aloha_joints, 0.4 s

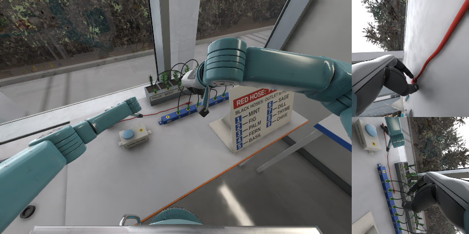R joints 96 30 -81 120 48 -90 32, 501 -81 261, 35 -38 -86, 71 70 -3, 10, tips 15 29 124, 15 64 125, 6 44 74. L joints 61 20 -69 54 5 -103 60, 550 369 14, -43 56 -71, -74 -67 -8, 10, tips 15 -29 124, 16 -65 125, 6 -44 74. Torso joints 302. Base. Head 0 50. Camera 147 0 553, 64 0 -77, 0 -100 0
[1.070, 0.345, -1.204, 0.941, 0.093, -1.799, 1.053, 0.11, 0.015, -0.029, 0.124, 0.016, -0.065, 0.125, 0.006, -0.044, 0.074, 1.673, 0.515, -1.408, 2.097, 0.839, -1.563, 0.556, 0.11, 0.015, 0.029, 0.124, 0.015, 0.064, 0.125, 0.006, 0.044, 0.074, 0.302, 0.000, 0.000, 0.000, 0.000, 0.871]

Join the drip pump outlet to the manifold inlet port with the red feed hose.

[1.061, 0.336, -1.204, 0.919, 0.089, -1.778, 1.060, 0.07, 0.015, -0.033, 0.124, 0.015, -0.061, 0.125, 0.006, -0.044, 0.074, 1.673, 0.513, -1.408, 2.093, 0.839, -1.563, 0.555, 0.11, 0.015, 0.029, 0.124, 0.015, 0.065, 0.125, 0.006, 0.044, 0.073, 0.302, 0.000, 0.000, 0.000, 0.000, 0.871]
